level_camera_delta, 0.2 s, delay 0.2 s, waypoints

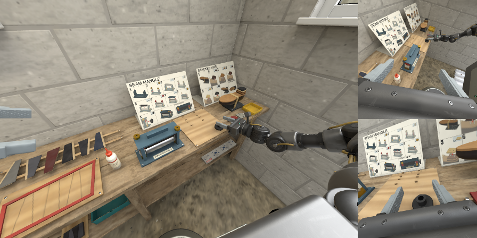R 264 484 556, -67 19 72, 74 2 68, 70. L -298 160 163, 60 51 62, 71 3 -71, 110. Base. Head -17 40. Camera 1378, 0 65 76, 100 0 0

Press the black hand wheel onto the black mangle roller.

R501507501501499500500 L500500500500502500500 B500500500 E499501
